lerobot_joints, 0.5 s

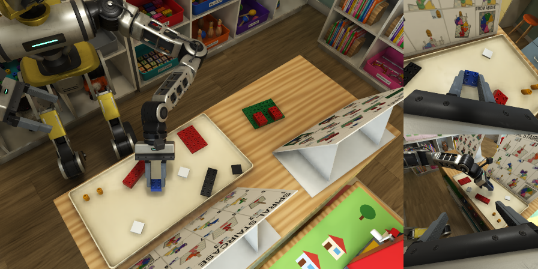R joints 56 33 -25 134 -98 88 -1, 362 -43 238, 31 76 -57, 95 -25 19, 110. L joints 64 47 -67 102 -130 55 32, 583 154 58, 66 -30 -69, -41 -91 0, 30. Torso joints 268. Camera 973 78 902, -48 27 -83, 44 90 4
{"right_j1.pos": 55.6, "right_j2.pos": 33.4, "right_j3.pos": -24.6, "right_j4.pos": 133.8, "right_j5.pos": -97.8, "right_j6.pos": 87.5, "right_j7.pos": -1.1, "right_grip.pos": 100, "left_j1.pos": 64.3, "left_j2.pos": 46.7, "left_j3.pos": -67.4, "left_j4.pos": 101.9, "left_j5.pos": -129.5, "left_j6.pos": 55.4, "left_j7.pos": 32.4, "left_grip.pos": 27, "t1.pos": 268.1}

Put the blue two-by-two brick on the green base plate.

{"right_j1.pos": 55.6, "right_j2.pos": 33.4, "right_j3.pos": -24.6, "right_j4.pos": 133.8, "right_j5.pos": -97.8, "right_j6.pos": 87.5, "right_j7.pos": -1.1, "right_grip.pos": 100, "left_j1.pos": 62.3, "left_j2.pos": 54.3, "left_j3.pos": -63.5, "left_j4.pos": 111.2, "left_j5.pos": -138.9, "left_j6.pos": 67.2, "left_j7.pos": 51.7, "left_grip.pos": 0, "t1.pos": 268.1}
